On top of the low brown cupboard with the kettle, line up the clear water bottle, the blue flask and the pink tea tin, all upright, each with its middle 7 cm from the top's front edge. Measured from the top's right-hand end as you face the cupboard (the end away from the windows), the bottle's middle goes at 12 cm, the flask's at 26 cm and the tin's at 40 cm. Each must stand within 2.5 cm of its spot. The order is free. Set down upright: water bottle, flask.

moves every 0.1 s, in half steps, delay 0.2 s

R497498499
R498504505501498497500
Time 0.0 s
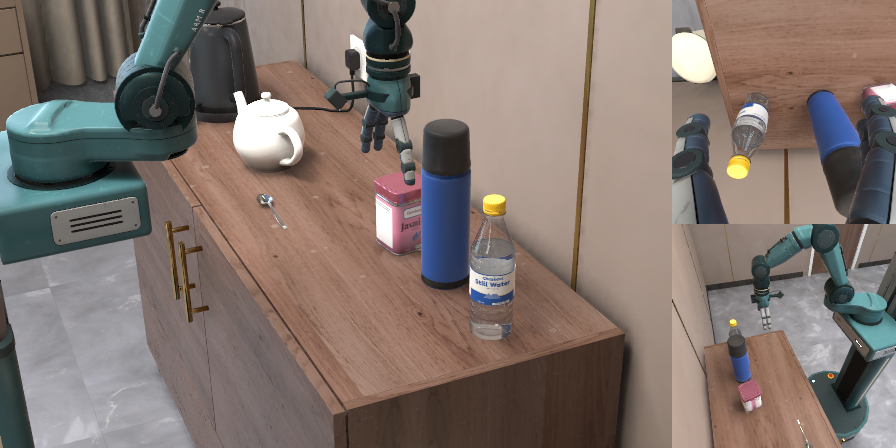C527 R512653602500600500463500593106t500437622i510562623m490562623e461569594

R498512516503494492500
R499522529505490487500
R497532540510484481500
R495540552512480478500
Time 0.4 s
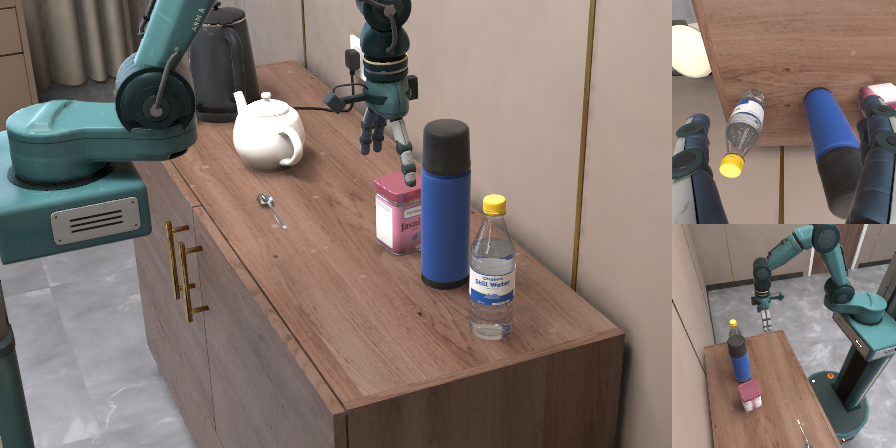C527 R512655605504600502460500592106t500437622i510562623m490562623e461569595

R493544561514480477500
R488546572514480477500
R485546580516482476500
R484540576515486479500
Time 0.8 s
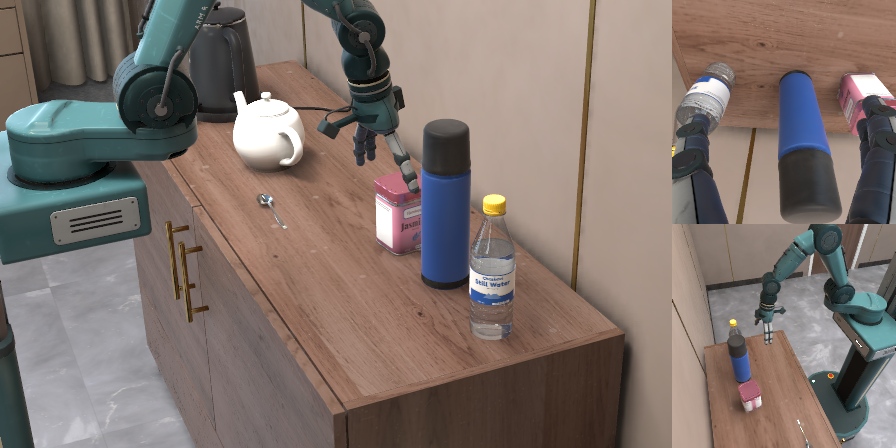C527 R512664617519598512447500585106t500437622i510562623m490562623e461569598

R483532565511492485500
R486526560510498487500
R486522562510500487500
R484524571510502487500
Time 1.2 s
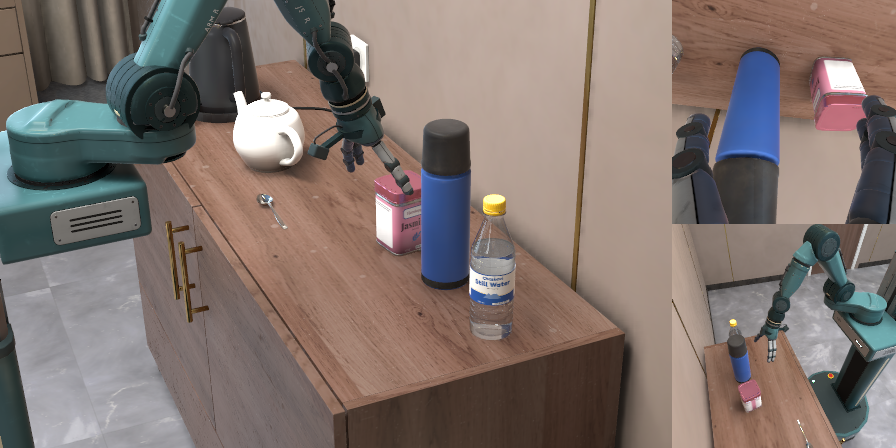C527 R509673633530593522440500580106t500437622i510562623m490562623e463572603

R483528585513506484500
R487530583513508484500
R491526573513506484500
R496520554510506487500
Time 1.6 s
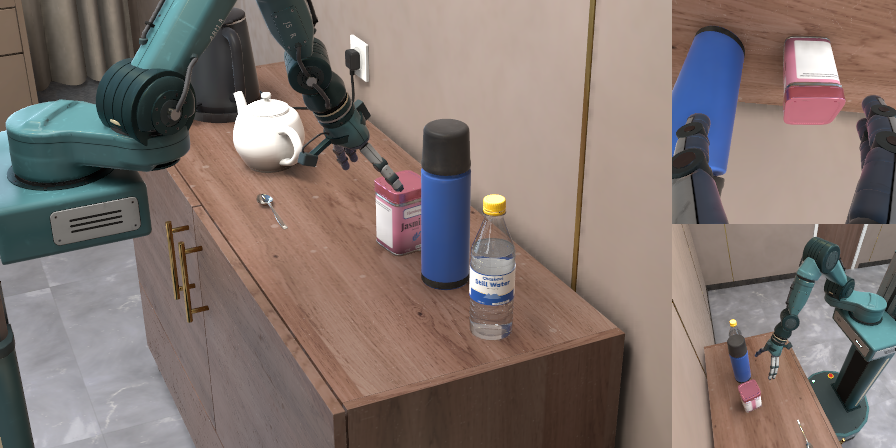C527 R506678647539588527442501582106t500437622i510562623m490562623e463579611

R498512531507504491500
R498506516504502494500
hold
hold
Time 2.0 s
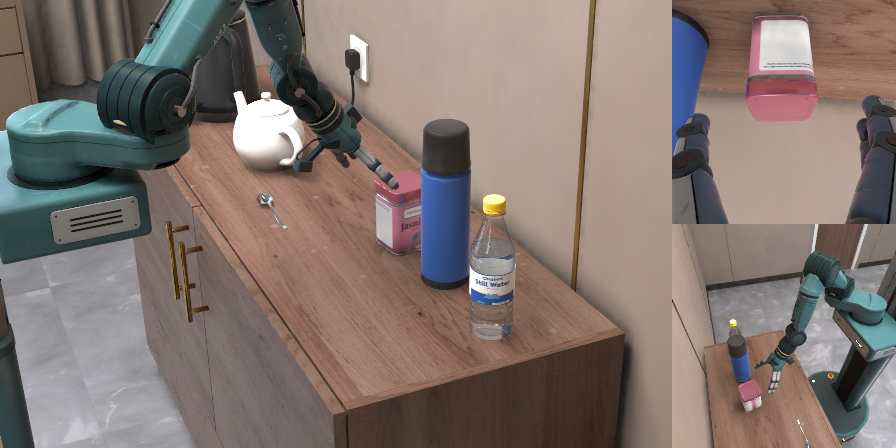C527 R506683660549581531446500584106t500437622i510562623m490562623e462585620

hold
R499498498
R502502499t500505500i500495500m500495500
R513522505t500512500i500488500m500488500
R525542509i500489500m500489500
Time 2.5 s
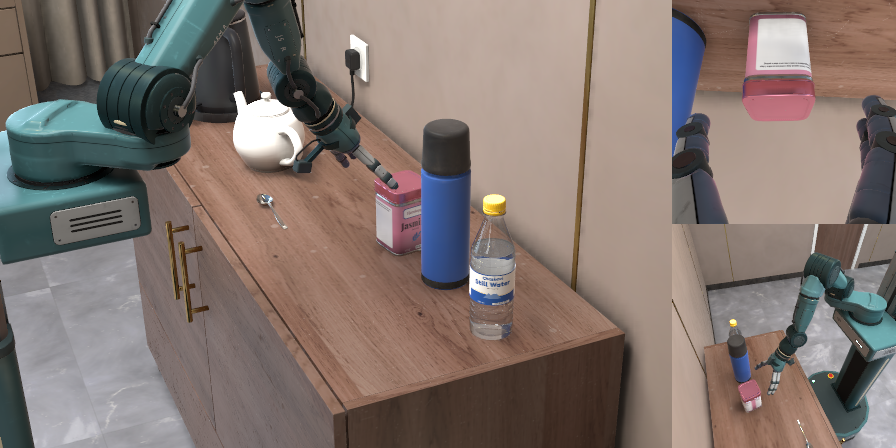C527 R506683661550581531446500584106t500437622i510562623m490562623e461586621

R534556514500502500500t500510499i500490499m500490499
R537560517t500507499i500490499m500490499
R530552516t500506500i500489500m500489500
R522538512502500499500t500505500i500488500m500488500
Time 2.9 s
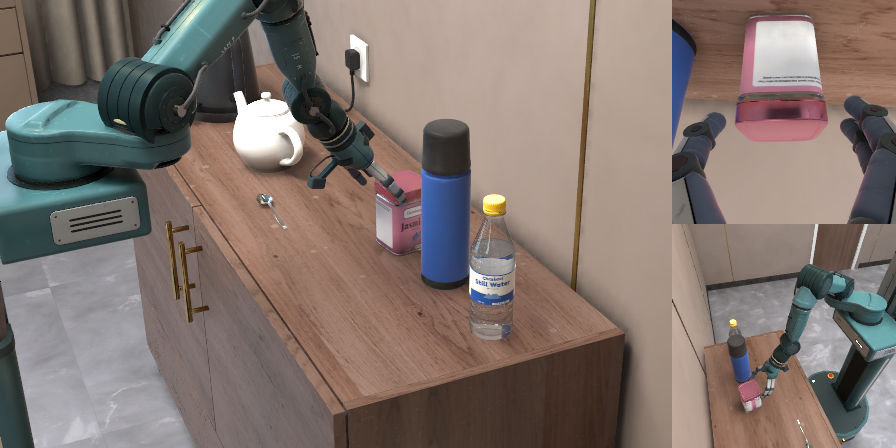C527 R511691663550581531447500585086t500449622i510550623m490550623e466594625

R514522507t500499501i500497500m500497500
R507510501t500511501i500490500m500489500
Rt500522500i500484499m500484499
Rt500524498i500483498m500482498
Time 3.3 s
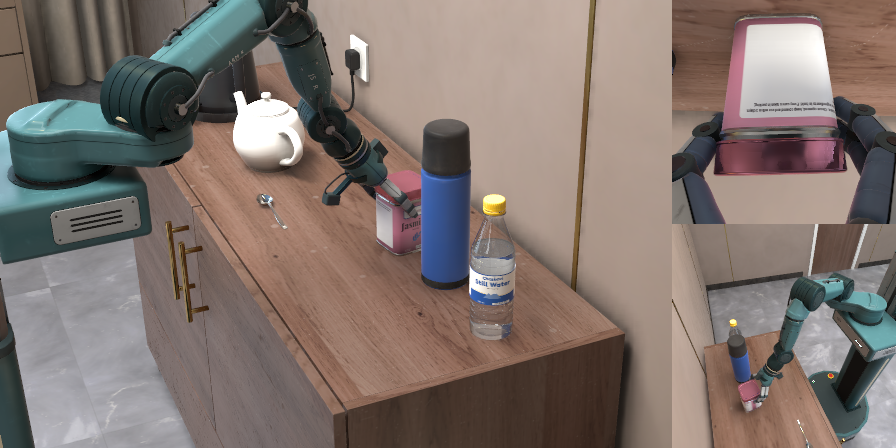C527 R516700666550581531447500585071t500453622i510539623m490540623e471603628

Rt500525497i500478497m500478497
hold
R499500498m500477497
hold
R499498498
R499488498
R499478498
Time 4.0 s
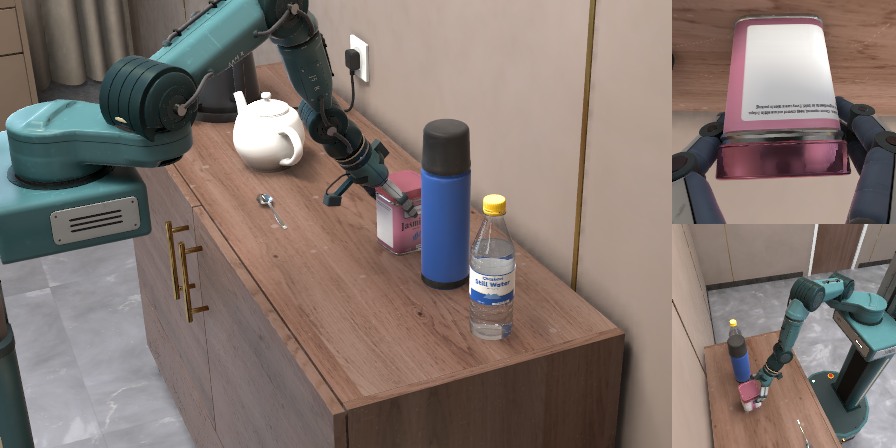C527 R517701666550581532447500585067t500457622i510538623m490539623e471604628

R499468498
R498462496
R498466496
R499476498
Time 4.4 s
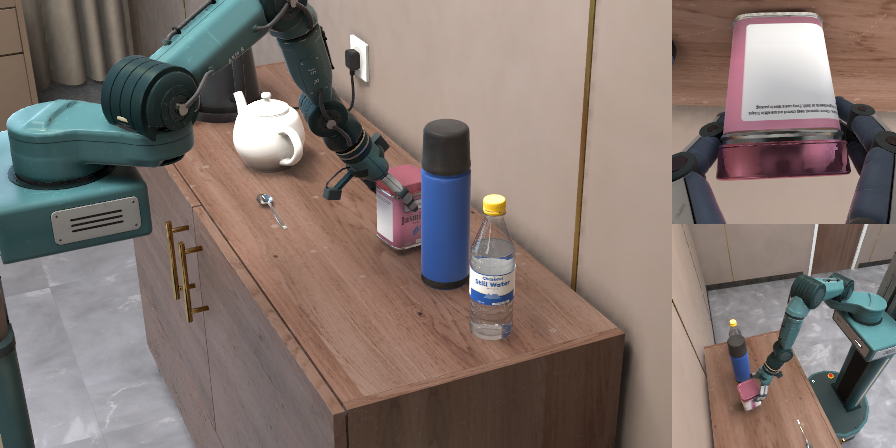C527 R517697666550581531447500585067t500457622i510538623m490539623e470600628

R499486498
hold
hold
hold
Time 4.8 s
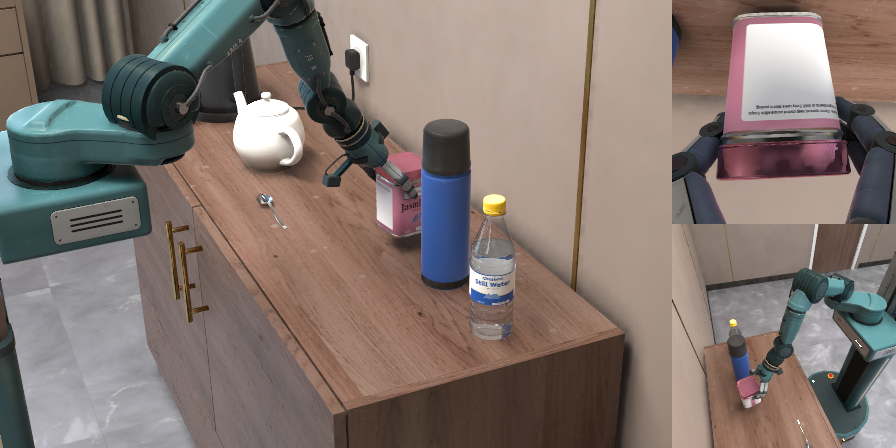C527 R517692666550581531447500585067t500457622i510538623m490539623e469596627

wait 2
R498494496
Re497502493
hold
R497498497
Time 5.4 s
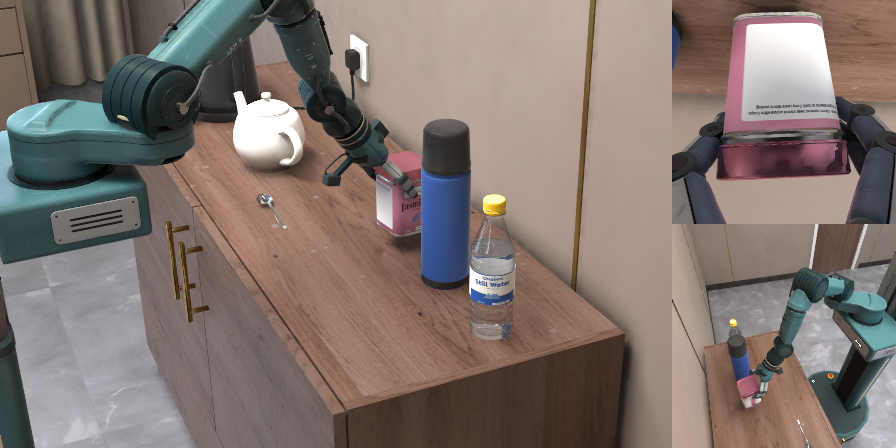C527 R517692666550581531447500585067t500457622i510538623m490539623e469596627

hold
R494498496
R479498491500502500500
R462498485500506500500
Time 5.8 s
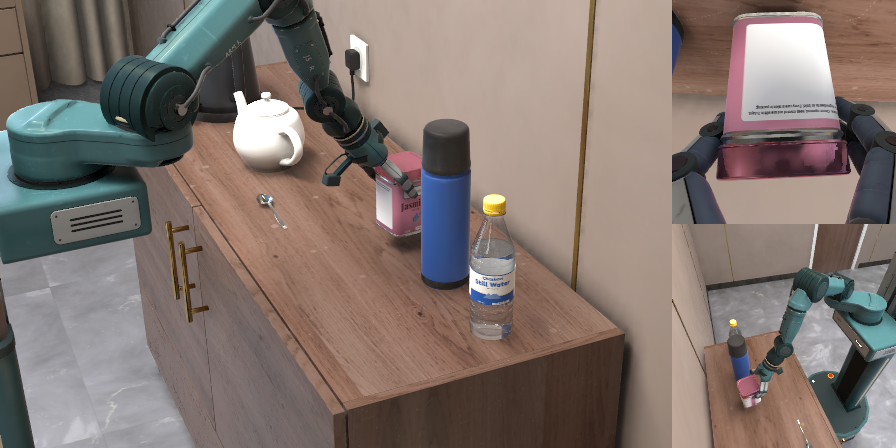C527 R516692666550581531447500585067t500457622i510538623m490539623e469596626

R442500479502510499500
R424502473501514497500
R411502467501516497500
R407502467500514500500
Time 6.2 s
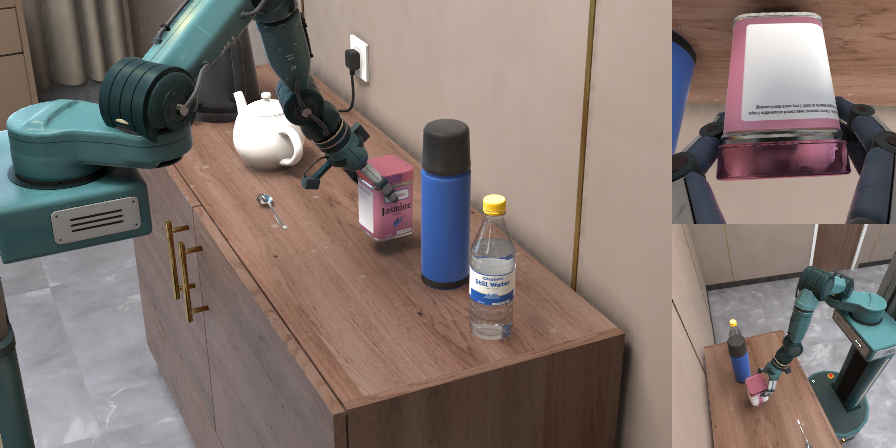C527 R509692663551581529451500587067t500457622i510538623m490539623e465594626

R404506466500512500500e442494522
R404510466499512498500e438502523
R408514466499510498500
R418520469500508500500
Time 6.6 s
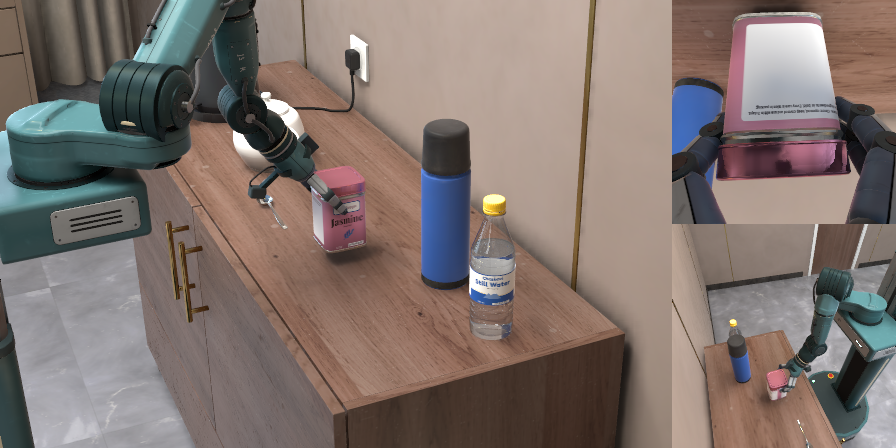C527 R489693657555580524460500592067t500457622i510538623m490539623e453592631

R436526476
R458528482500502500500
R478522489500502500500
R491512495
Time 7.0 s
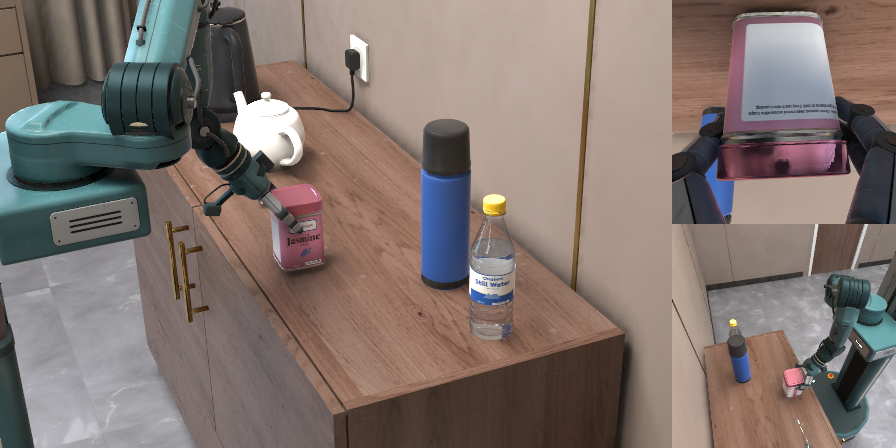C527 R471698650557580521465500594067t500457622i510538623m490539623e440595637

hold
R499502498
hold
hold
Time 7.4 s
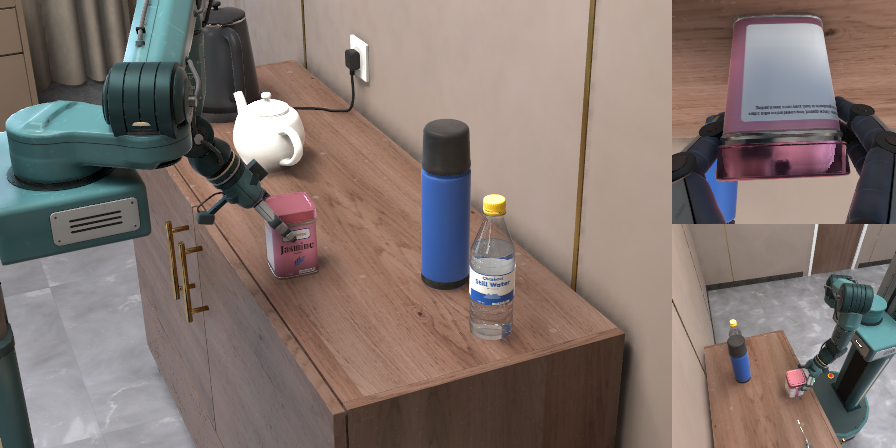C527 R469701650557580521466500594067t500457622i510538623m490539623e437598639

R499498498500500500500
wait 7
R499500498500502500500t500522499i500481498m500480498
R499502498500506500500t500510500i500491500m500491500
Rt500499500i500501500m500501500
Rt500498500i500502500m500502500
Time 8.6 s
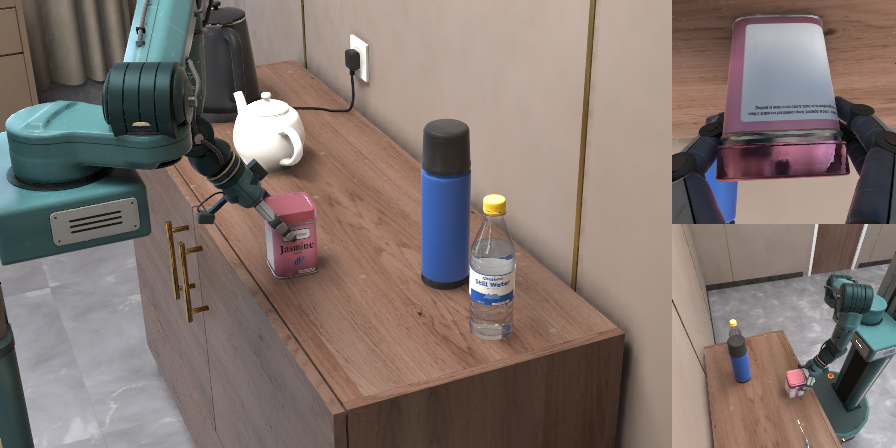C527 R469701650557580520467500594067t500456622i510538623m490538623e437598639

Rt500497500i500503500m500503500
Rt500497500i500504500m500504500
Rt500492500i500510500m500510500
Rt500484499i500517500m500516500
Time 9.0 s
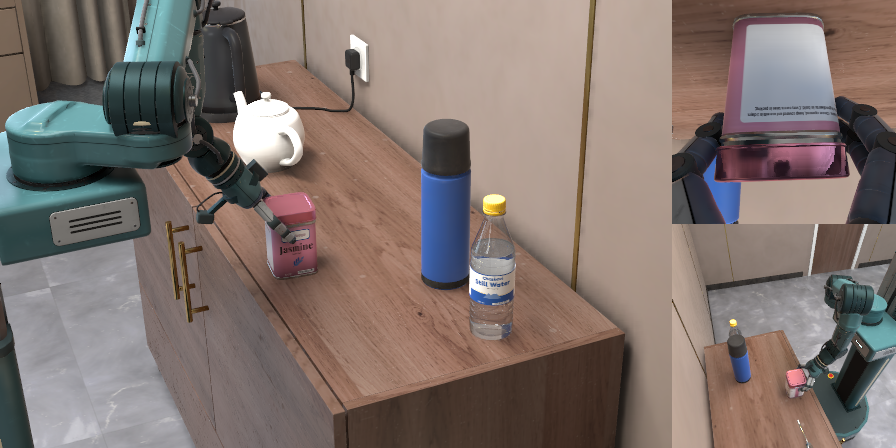C527 R469701650557580519469500595073t500453622i510541623m490541623e437598639

Rt500487500i500518500m500517500
Rt500493501m500513500
Rt500497500
Rt500498500i500502500m500502500
